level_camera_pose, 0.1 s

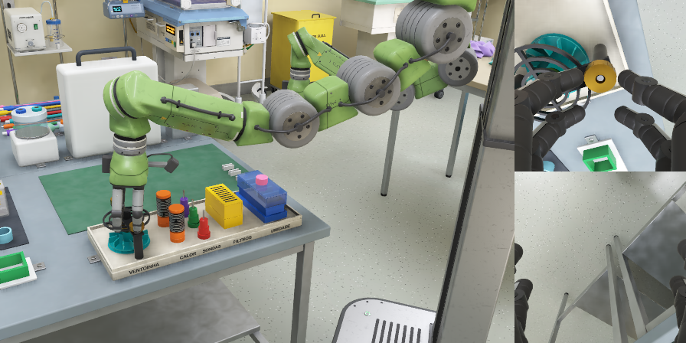R 141 583 1577, 0 100 0, -33 0 -94, 126, tips 18 -74 147, 18 74 147, -18 74 147, -18 -74 147. L -236 546 914, -9 100 -2, 15 0 -99, 28, tips 18 22 147, 18 -22 147, -18 -21 146, -18 22 146. Base. Camera 650, 1 43 90, 100 -3 0
R535646644500600500467500406126t500500500i500500500m500500500r500500500 L441636478491600498515500401028t500500500i500500500m500500500r500500500 B500500500

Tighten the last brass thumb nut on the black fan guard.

L442637477493600495559500419029t500501500r500499500
